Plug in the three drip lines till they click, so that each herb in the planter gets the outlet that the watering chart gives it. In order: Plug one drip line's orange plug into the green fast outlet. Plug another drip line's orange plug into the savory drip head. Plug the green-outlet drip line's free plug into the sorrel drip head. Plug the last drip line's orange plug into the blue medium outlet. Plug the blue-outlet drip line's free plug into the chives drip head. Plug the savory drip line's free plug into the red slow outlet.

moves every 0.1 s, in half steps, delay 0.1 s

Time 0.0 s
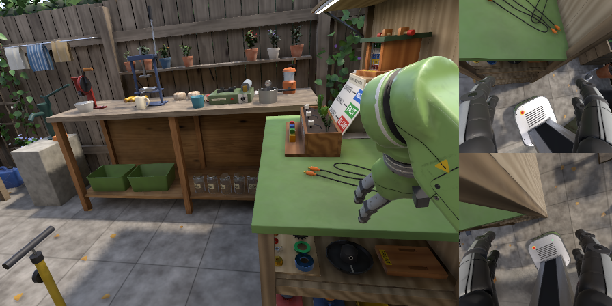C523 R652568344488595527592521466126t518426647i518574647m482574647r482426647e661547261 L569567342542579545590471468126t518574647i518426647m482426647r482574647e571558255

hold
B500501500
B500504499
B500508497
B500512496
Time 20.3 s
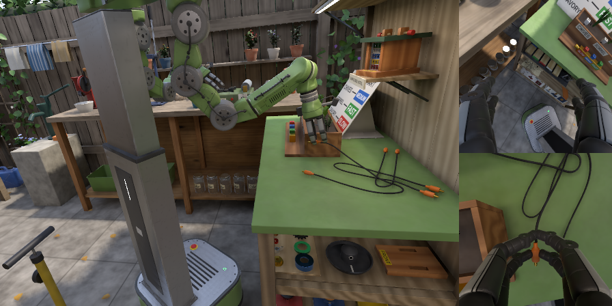C523 R575580473528595489466499406000t519497646i518506648m482512646r482488646e489554475 L475556631559580495536468413126t518574647i518426647m482426647r482574647e412545573

R514416584489494473500
R513424592490494469500
R513436600488494465500
R514450607489494461500
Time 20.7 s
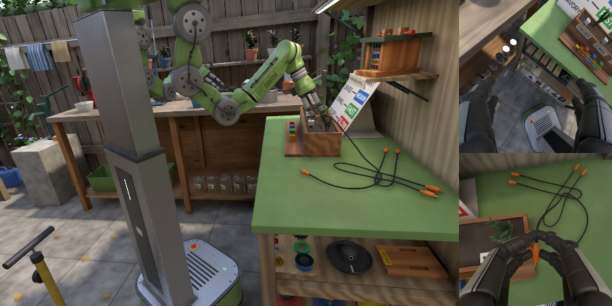C523 R579562492549586483469498405000t519497646i518506648m482512646r482488646e489553482 L475556631559580495536468413126t518574647i518426647m482426647r482574647e412545573

R515464613488492457500
R514476615489492453500
R516488617489492451500
R516498617489492451500
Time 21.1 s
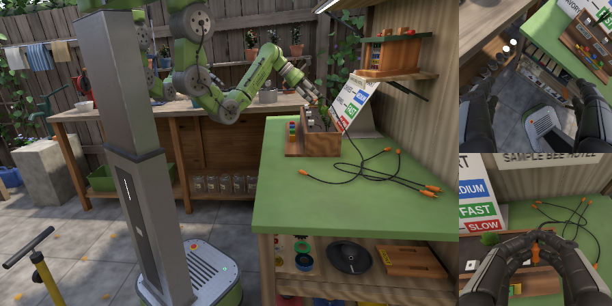C523 R584554520577560478474499404000t519497646i518506648m482512646r482488646e487556489 L475556631559580495536468413126t518574647i518426647m482426647r482574647e412545573

R516508619488492449500
R514518617488492447500
R512530608488494447500
R508538597487494451500
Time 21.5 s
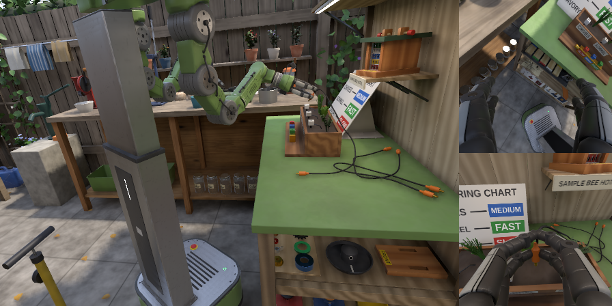C523 R587556543593530477477499403000t519497646i518506648m482512646r482488646e486558497 L475556631559580495536468413126t518574647i518426647m482426647r482574647e412545573

R503544570489494463500
R501546539494496476500
R502534513498496489500
R500514500
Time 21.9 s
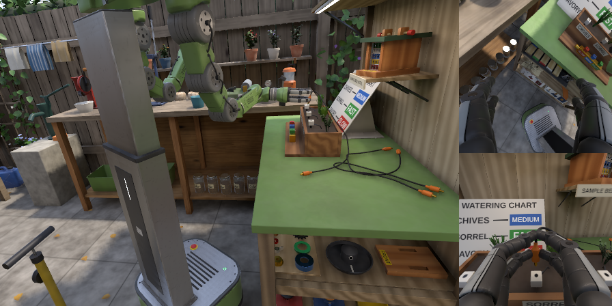C523 R588564557598505478479498402000t519497646i518506648m482512646r482488646e488557503 L475556631559580495536468413126t518574647i518426647m482426647r482574647e412545573

R499502494500500500500
hold
hold
hold
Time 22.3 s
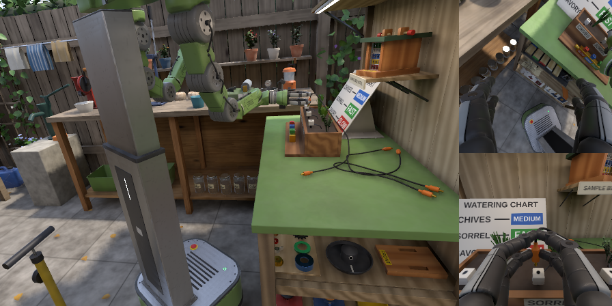C523 R588565556598505479479498402000t519497646i518506648m482512646r482488646e488557503 L475556631559580495536468413126t518574647i518426647m482426647r482574647e412545573

hold
R501498496
R501498494
R501500494
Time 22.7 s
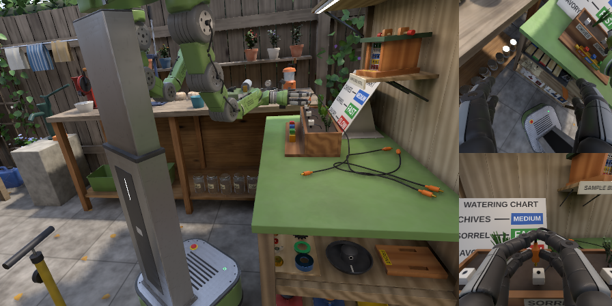C523 R588565556598505479479498402000t519497646i518506648m482512646r482488646e488557503 L475556631559580495536468413126t518574647i518426647m482426647r482574647e412545573

hold
hold
hold
hold
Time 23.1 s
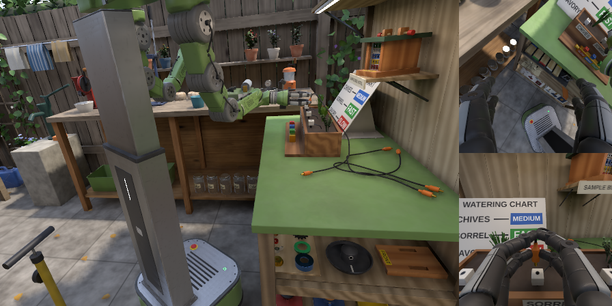C523 R588565556598505479479498402000t519497646i518506648m482512646r482488646e488558503 L475556631559580495536468413126t518574647i518426647m482426647r482574647e412545573

hold
R498502498500500498500
R497510495499500496500
R495516495499500494500
R493520495499500494500
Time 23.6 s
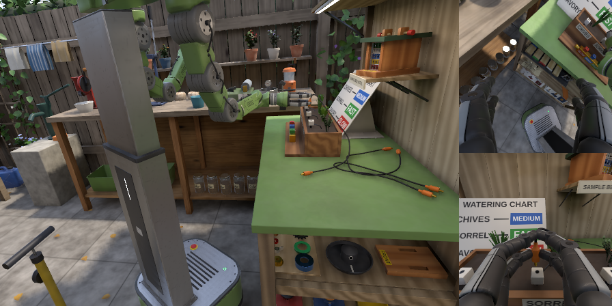C523 R588567556598502479479498402000t519497646i518506648m482512646r482488646e487558502 L475556631559580495536468413126t518574647i518426647m482426647r482574647e412545573

R495518495499500496500
R499514496
R500512498500500498500
R498512498
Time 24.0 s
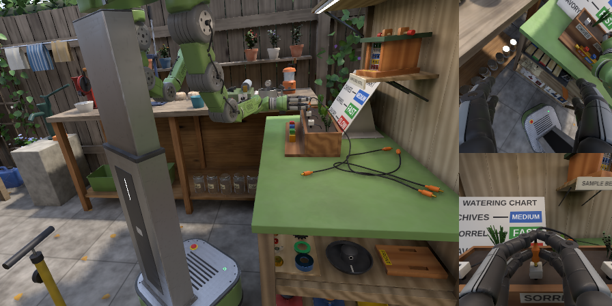C523 R587571555598500479479498402000t519497646i518506648m482512646r482488646e487558503 L475556631559580495536468413126t518574647i518426647m482426647r482574647e412545573

R498510498
R498510498
hold
hold
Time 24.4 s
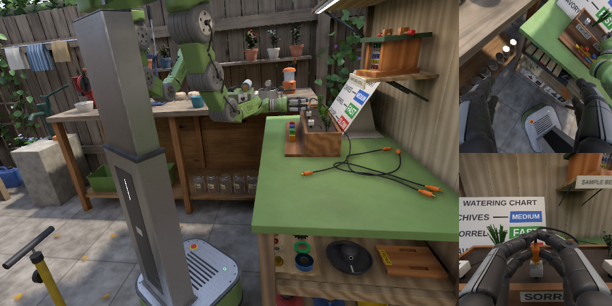C523 R587571555598499479479498402000t519497646i518506648m482512646r482488646e488558503 L475556631559580495536468413126t518574647i518426647m482426647r482574647e412545573

hold
R499516496
R499522496
R499532496
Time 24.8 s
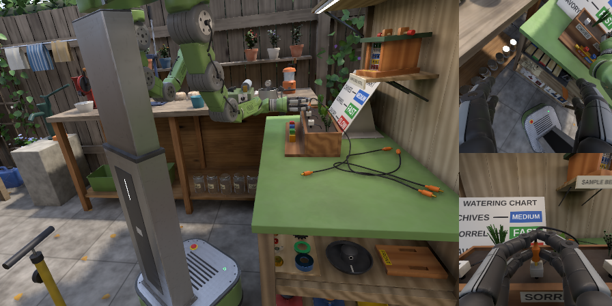C523 R587571556598498479479499402000t519497646i518506648m482512646r482489646e488558503 L475556631559580495536468413126t518574647i518426647m482426647r482574647e412545573

R497540495
R497546495m500457470
R500528498t500529480i500456465m500467476r500534475
R501520496i500456464m500466475r500534475
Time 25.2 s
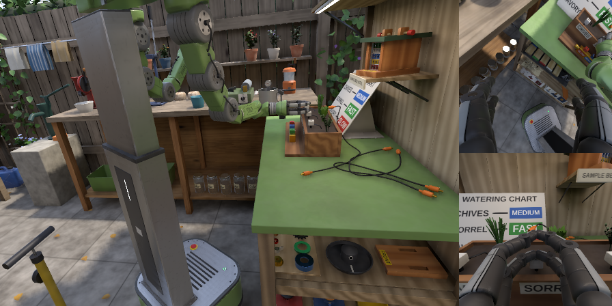C523 R587575556598499479479499402000t519497646i518506648m482504643r482497643e488558504 L475556631559580495536468413126t518574647i518426647m482426647r482574647e412545573

R499518494t500528479i500457464m500468476r500531476
R500512492t500523484i500464473m500474483r500525483
R499504494t500516489i500472481m500483489r500517489
R497496493t500509494i500481489m500493496r500508495
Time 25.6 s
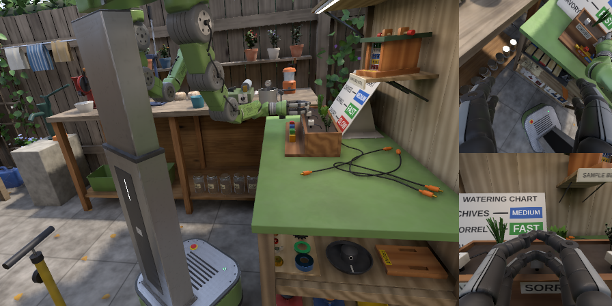C523 R587575556598499479479498402000t519497645i518506647m482503642r482496643e488558504 L475556631559580495536468413126t518574647i518426647m482426647r482574647e412545573

R497492493t500502498i500492496m500503501r500498500
R497492493t500500499i500497498m500507502r500494502
Rt500500499
Ri500497498r500497501
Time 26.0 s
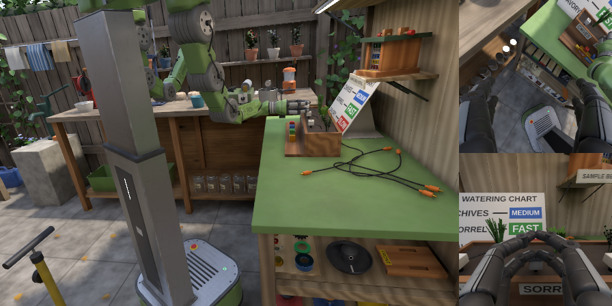C523 R587574555598500479479498402000t519494645i518507647m482510644r482491645e487558503 L475556631559580495536468413126t518574647i518426647m482426647r482574647e412545573

Rt500495501i500502501m500506503r500494502
Rt500497501i500502501m500503502r500498502
Rm500501501
R500498498i500499500m500498500r500502500
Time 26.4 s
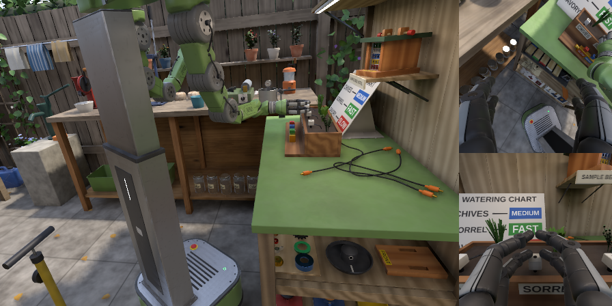C523 R586574555598500479479498402002t519490646i518508647m482513646r482488647e487558503 L475556631559580495536468413126t518574647i518426647m482426647r482574647e412545573

Rt500501500m500497500r500504500
Rt500502500m500497500r500504500
Rt500497500i500499499m500497500r500504500
Rt500497500i500499500m500496500r500505500
Ri500498500m500496500
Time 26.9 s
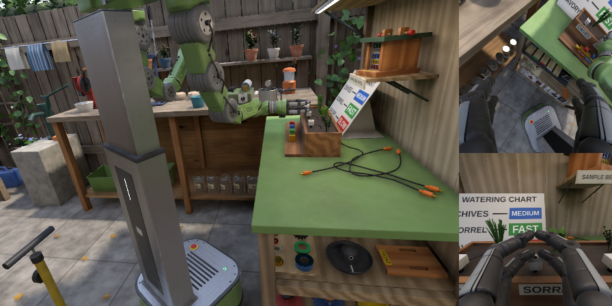C523 R586574555598500479479498402001t519490646i518506647m482510646r482492647e487558503 L475556631559580495536468413126t518574647i518426647m482426647r482574647e412545573

Rt500498500m500496500
R491494494499500504500t500497500i500509499m500506500r500492499
R472482484499500514500t500492501i500515500m500512500r500486500
R462470466501502527500i500513500r500487500
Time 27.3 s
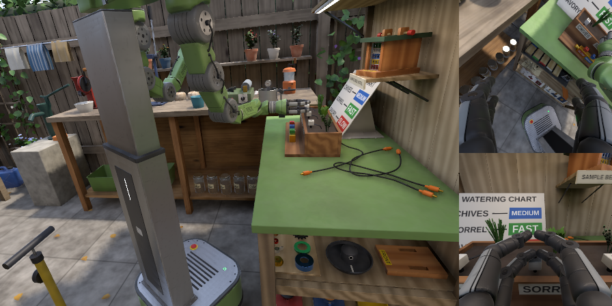C523 R585574555598502479479497402007t519486646i518509646m482510647r482491646e485559500 L475556631559580495536468413126t518574647i518426647m482426647r482574647e412545573

R467460439500502543500
R478456414498502553500
R489454400499502557500
R499456390499502557500
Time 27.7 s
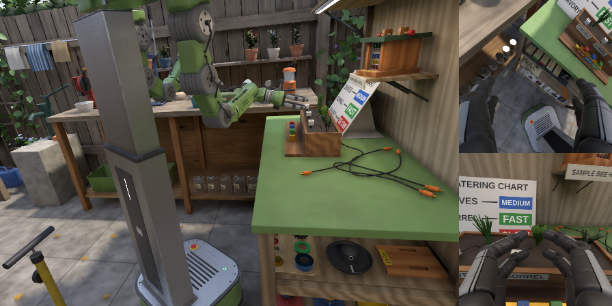C523 R579566540592533478480490402023t519480647i518519647m482520647r482480647e481560489 L475556631559580495536468413126t518574647i518426647m482426647r482574647e412545573

R502460384499502557500
R503466380501502555500
R501472378504500554500
R498482375505498550500
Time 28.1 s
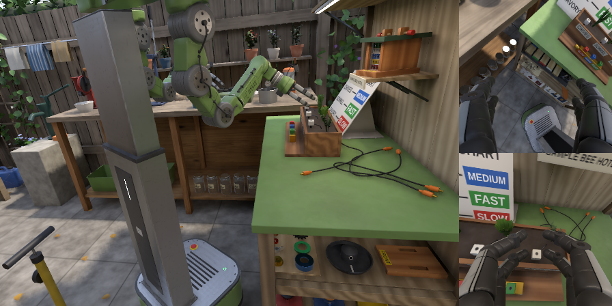C523 R578559516571567479486484402023t519480647i518520647m482520647r482480647e485555485 L475556631559580495536468413126t518574647i518426647m482426647r482574647e412545573

R492496374505496548500
R488512375506494544500
R482532380507494538500
R477548388508492534500
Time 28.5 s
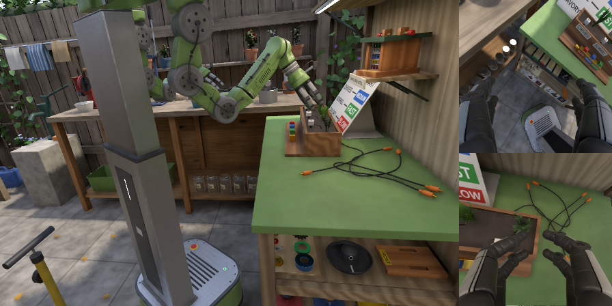C523 R576561490546588485497485401024t519480647i518520647m482520647r482480647e488550478 L475556631559580495536468413126t518574647i518426647m482426647r482574647e412545573

R473562397508490532500
R471572407508488530500e487496475 Le502502500
R469582417507486526500e485498481 Le502504502
R468586424508486524500
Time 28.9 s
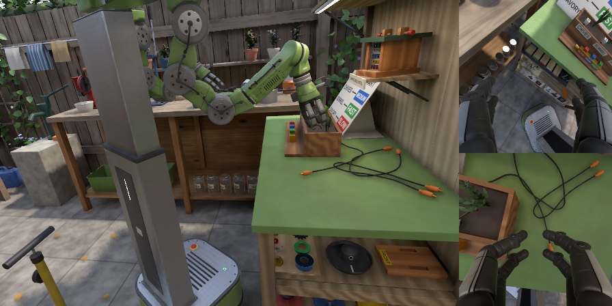C523 R570575470525597495508493401024t519480647i518520647m482520647r482480647e485550473 L475556631559580495536468413126t518574647i518426647m482426647r482574647e412545573

R470586435506488524500
R477578449504490519500
R486566469504494513500
R491546484
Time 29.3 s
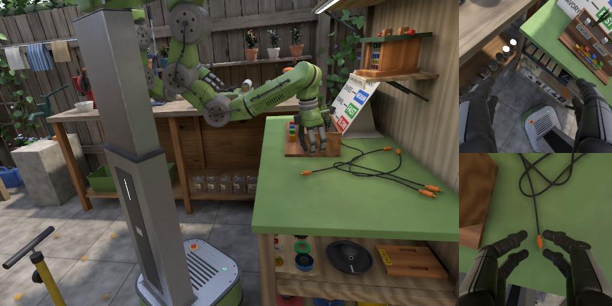C523 R564595457509600502518500402024t519480647i518520647m482520647r482480647e485552470 L475556631559580495536468413126t518574647i518426647m482426647r482574647e412545573

R495522495500498502500
hold
hold
hold
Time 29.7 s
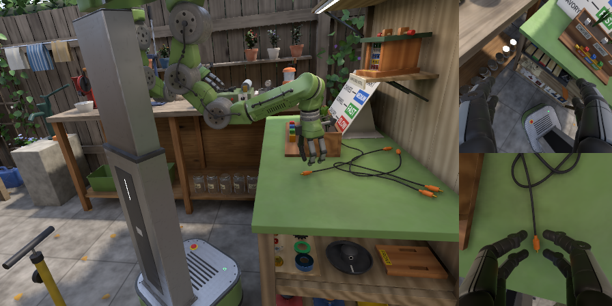C523 R563598456508600502519500402024t519480647i518520647m482520647r482480647e485553470 L475556631559580495536468413126t518574647i518426647m482426647r482574647e412545573

hold
hold
R498498500
R496498499
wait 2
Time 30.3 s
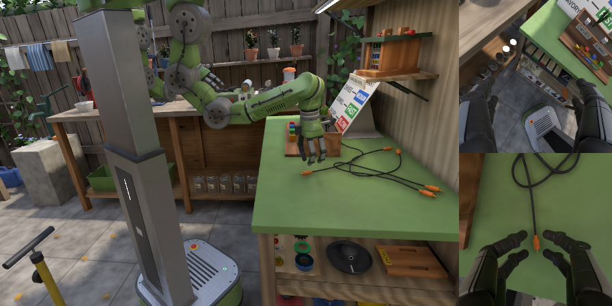C523 R563598456508600502519500402024t519480647i518520647m482520647r482480647e485553470 L475556631559580495536468413126t518574647i518426647m482426647r482574647e412545573

hold
R500508500
R500518500
R500528498500500498500
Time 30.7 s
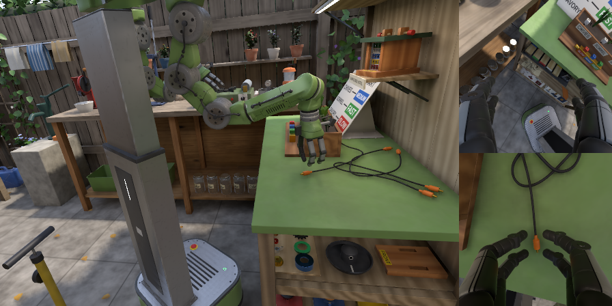C523 R563600456508600501519500402024t519480647i518520647m482520647r482480647e485553470 L475556631559580495536468413126t518574647i518426647m482426647r482574647e412545573

R500534498
R498532498
R498528500
R498524500
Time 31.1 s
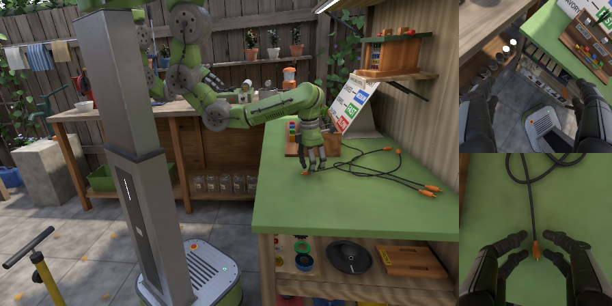C523 R564607456508600502519500402024t519480647i518520647m482520647r482480647e484555471 L475556631559580495536468413126t518574647i518426647m482426647r482574647e412545573

R498520500
R498514500
R498512500
hold
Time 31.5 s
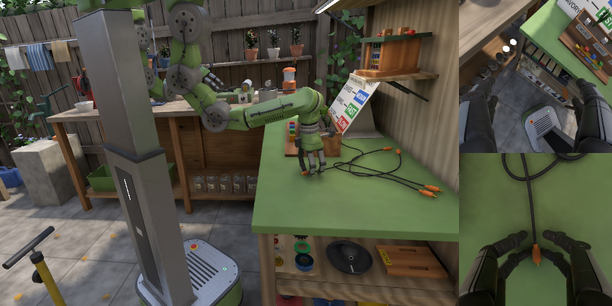C523 R564609456509600501519500402024t519480647i518520647m482520646r482480646e483556471 L475556631559580495536468413126t518574647i518426647m482426647r482574647e412545573

hold
hold
Rt500506500i500494500m500496501r500504501
hold
Rt500506499i500494499m500495500
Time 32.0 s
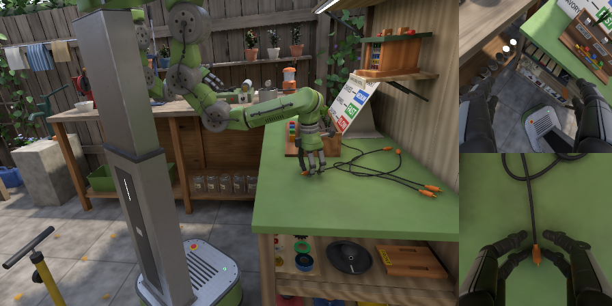C523 R564609456509600501518500402015t519485647i518516647m482520647r482481647e484556471 L475556631559580495536468413126t518574647i518426647m482426647r482574647e412545573

Rt500506500i500494500m500494500r500506500
Rt500506500i500495500m500494500
Rt500505500i500495500m500495500r500506500
Rt500506500i500494500m500495500r500505500
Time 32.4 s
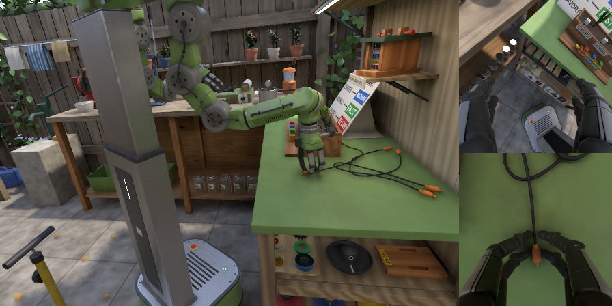C523 R564609457509600501518500402002t519491647i518510647m482515647r482484647e484556471 L475556631559580495536468413126t518574647i518426647m482426647r482574647e412545573

Rt500506500i500495500m500495500r500505500
Rt500506500i500494500m500498500r500505500
Rt500506499i500493499m500500499r500501500
Rt500504498i500494498m500498499r500502499
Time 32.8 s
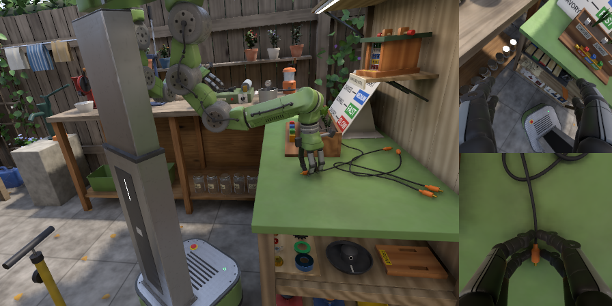C523 R564609457509600501518500402000t519494649i518508649m482515647r482486647e484556471 L475556631559580495536468413126t518574647i518426647m482426647r482574647e412545573

Rt500516492i500479489m500481492r500518492
Rt500527484i500464476m500465482r500533482
Rt500534476i500455463m500457471r500542471
Ri500456464
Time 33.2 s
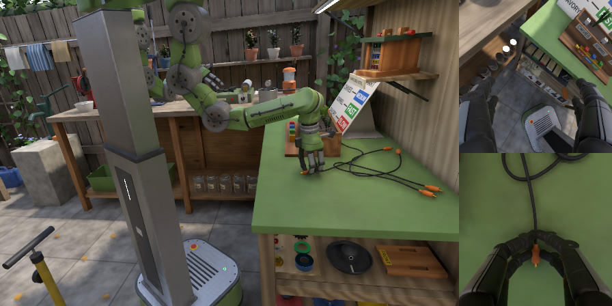C523 R564609456509600502519500402000t519498647i518507648m482512645r482487645e484556471 L475556631559580495536468413126t518574647i518426647m482426647r482574647e412545573

Rm500459472r500542472
hold
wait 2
R490496490
R483486480
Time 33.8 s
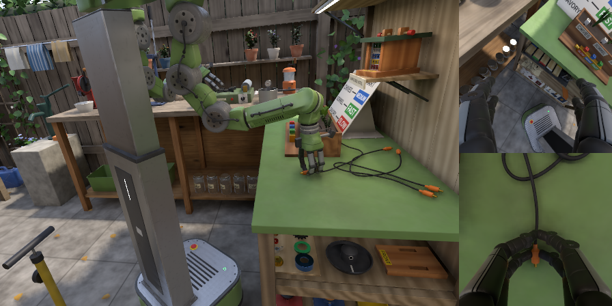C523 R564609456509600502519500402000t519499646i518508648m482511645r482488645e483556471 L475556631559580495536468413126t518574647i518426647m482426647r482574647e412545573

R479476470498502500500
R475476461496502499500
R473478448490504498500
R473482440486508499500
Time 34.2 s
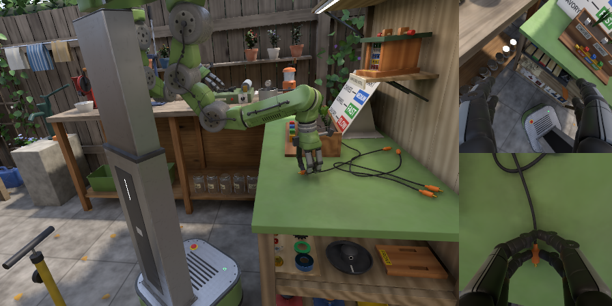C523 R559605449509600499517498402000t519499646i518508648m482512645r482488645e480555470 L475556631559580495536468413126t518574647i518426647m482426647r482574647e412545573

R473484432482510500500
R474486426480510500500
R474488422480510500500
R477488420477510502500t499529479
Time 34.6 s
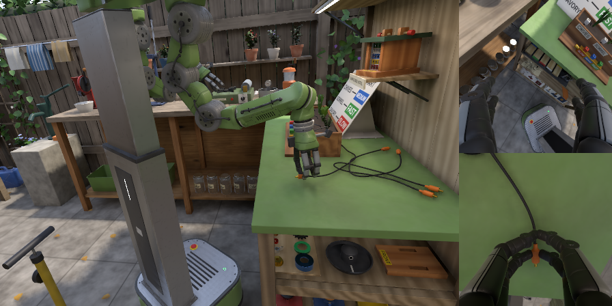C523 R554602434509599486510485402000t519499646i518508648m482512645r482488645e477555470 L475556631559580495536468413126t518574647i518426647m482426647r482574647e412545573

R479488420477510502500
R481488421478510500500
R481488419476512499500
R483486419476512499500
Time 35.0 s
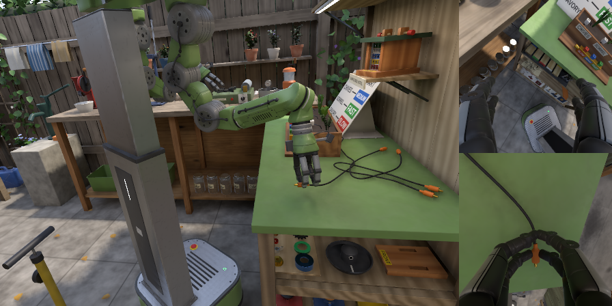C523 R549599416507595470503469405000t519499646i518507648m482512645r482488645e478555469 L475556631559580495536468413126t518574647i518426647m482426647r482574647e412545573

R485486420476510499500
R487486418476510499500
R489484418476512499500
R489484420476512499500
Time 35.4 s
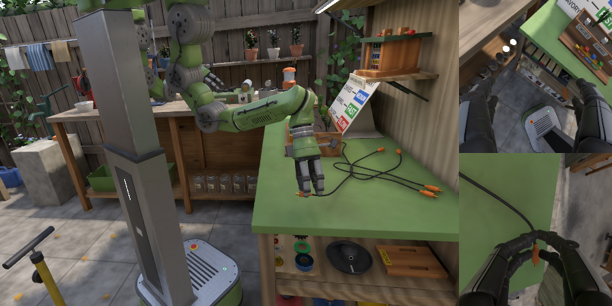C523 R547596398504588453495454412000t519499646i518507648m482512645r482488645e480555467 L475556631559580495536468413126t518574647i518426647m482426647r482574647e412545573

R491482421476512499500
R493480419476512499500
R493478419476510499500
R495478420476510499500
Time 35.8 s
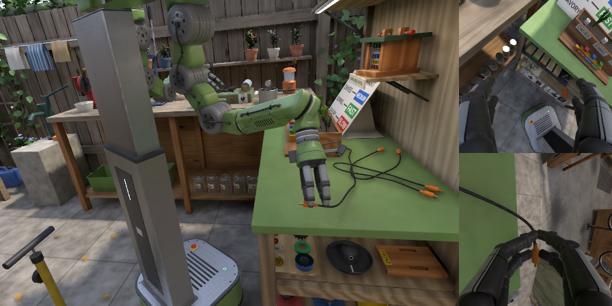C523 R545591378499578437487438423000t519499646i518507648m482512645r482488645e484555463 L475556631559580495536468413126t518574647i518426647m482426647r482574647e412545573

R497476422476510499500
R497474422476510499500
R499472422478510498500
R499470422478510498500
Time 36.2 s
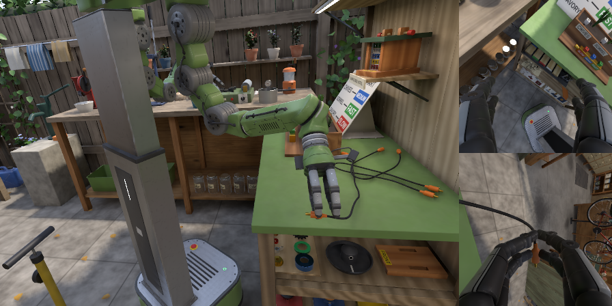C523 R544586360494566425481426436000t519499646i518507648m482512645r482488645e490554457 L475556631559580495536468413126t518574647i518426647m482426647r482574647e412545573

R501466423480510498500
R501466423480510500500
R502462425480508498500
R504462429482508499500
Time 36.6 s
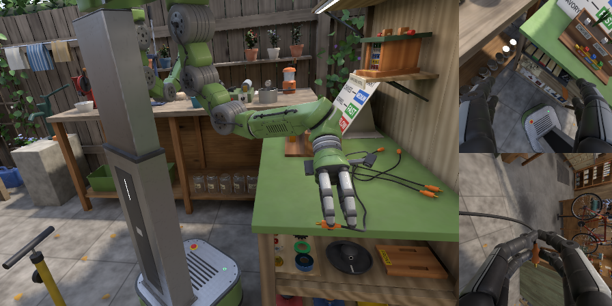C523 R544579346489556418478418447000t519499646i518507648m482512645r482488645e496551449 L475556631559580495536468413126t518574647i518426647m482426647r482574647e412545573

R505460434484506499500
R504460436486506499500
R503462444488506500500
R503464452490504500500
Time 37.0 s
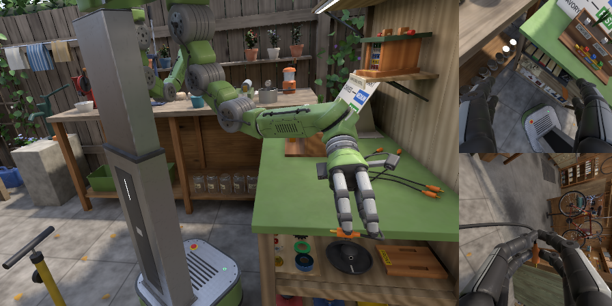C523 R546571331484547413475413458000t519499646i518507648m482512645r482488645e502546440 L475556631559580495536468413126t518574647i518426647m482426647r482574647e412545573

R502466460490502498500
R501468464492502498500
R502472470496502499500
R501474474
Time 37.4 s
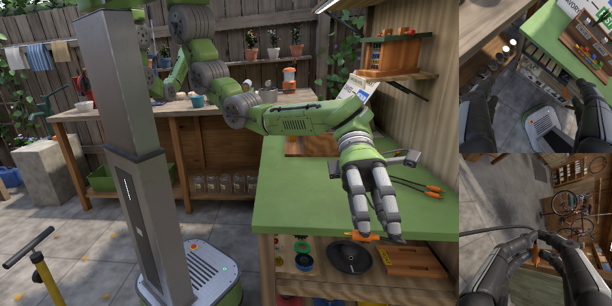C523 R547563321482541411473410464000t519499646i518507648m482512645r482488645e506542434 L475556631559580495536468413126t518574647i518426647m482426647r482574647e412545573

R499486484
hold
hold
hold
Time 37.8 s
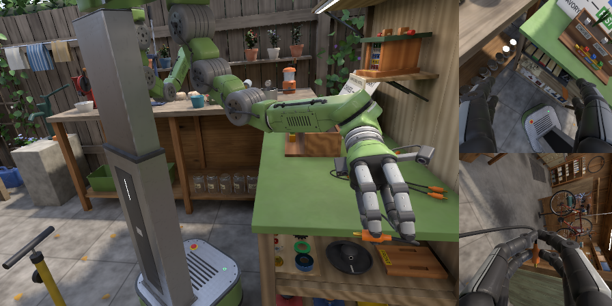C523 R547562319482541411473411464000t519499646i518507648m482512645r482488645e507541433 L475556631559580495536468413126t518574647i518426647m482426647r482574647e412545573

hold
hold
R496498501
hold
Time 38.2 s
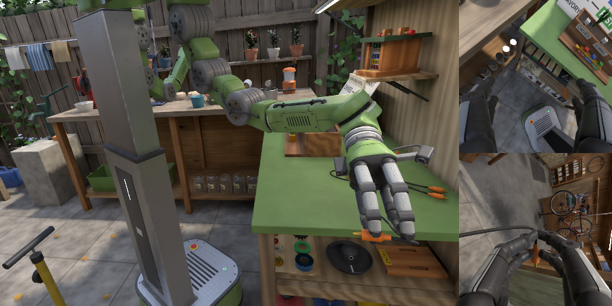C523 R547562319482541411473411464000t519499646i518507648m482512645r482488645e507541433 L475556631559580495536468413126t518574647i518426647m482426647r482574647e412545573

R496498501
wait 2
R499500528496504499500
R502500562494510497500
R505500591491512492500e491540555
